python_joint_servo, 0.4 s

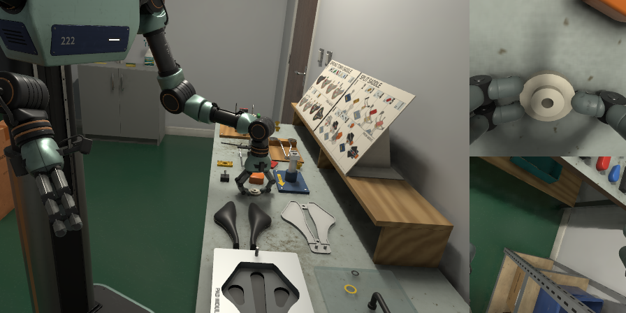R joints -28 26 143 7 -81 53, 380 -301 207, 55 -11 -83, 68 -51 52, 126, tips 0 -75 146, 12 74 147, -12 74 147. L joints 6 18 79 18 -85 -139, 443 366 -5, 0 0 -100, 72 69 0, 37, tips 0 27 130, 12 -27 130, -12 -26 130. Torso joints 858. Base. Camera 839 -625 557, -41 83 -38, 88 47 9
right.servo_j([-0.486, 0.460, 2.499, 0.116, -1.421, 0.928])
right.gripper.move(0.126)
right.move_thumb(0.000, -0.075, 0.146)
right.move_index(0.012, 0.074, 0.147)
right.move_middle(-0.012, 0.074, 0.147)
left.servo_j([0.099, 0.319, 1.384, 0.318, -1.488, -2.433])
left.gripper.move(0.037)
left.move_thumb(0.000, 0.027, 0.130)
left.move_index(0.012, -0.027, 0.130)
left.move_middle(-0.012, -0.026, 0.130)
torso.move(0.858)
base.move(0.000, 0.000, 0.000)

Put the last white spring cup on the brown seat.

right.servo_j([-0.486, 0.459, 2.500, 0.115, -1.422, 0.928])
left.servo_j([0.095, 0.322, 1.398, 0.321, -1.498, -2.428])
left.gripper.move(0.021)
left.move_thumb(0.000, 0.024, 0.128)
left.move_index(0.012, -0.023, 0.130)
left.move_middle(-0.012, -0.023, 0.130)
